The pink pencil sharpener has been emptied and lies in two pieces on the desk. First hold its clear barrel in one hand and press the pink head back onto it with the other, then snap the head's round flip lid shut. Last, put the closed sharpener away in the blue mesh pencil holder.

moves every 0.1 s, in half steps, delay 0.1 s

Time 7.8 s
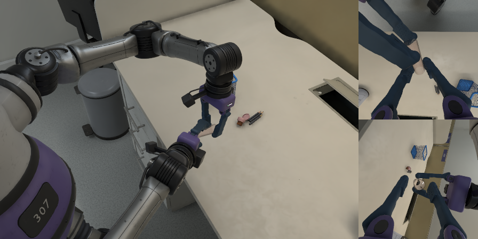C545 R502679412534539586532410528046e440655297 L509685419489599490434500575023e466653483

R505504507
R502502501500500500460
R499500502500500500460
R500500500500500500460
hold
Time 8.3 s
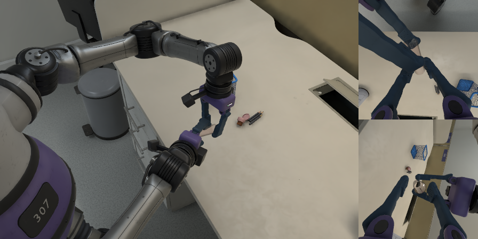C545 R503680414534539586532410528045e440656300 L509685419489599490434500575023e466653483

R500500500500500500473
hold
hold
hold
L500500500500500500523
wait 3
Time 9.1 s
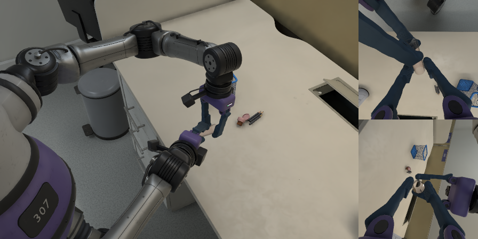C545 R503680415534539586532410528023e440656300 L509685419489599490434500575033e466653483

hold
hold
L500494500
L502482501
L506470508500500500516e502482501
L513464519e499470507
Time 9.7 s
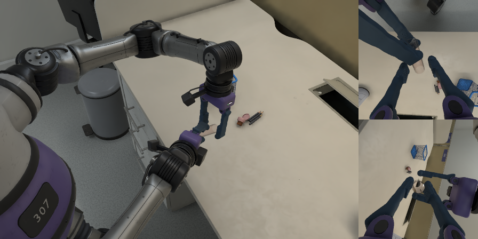C545 R503680415534539586532410528023e440656300 L510683419489599490434500575046e466652483

L522478536498498499500e492474516
L533506555495498496500e483488525
L540528568497500495500
L543542577495500493500
L544548579495500493500
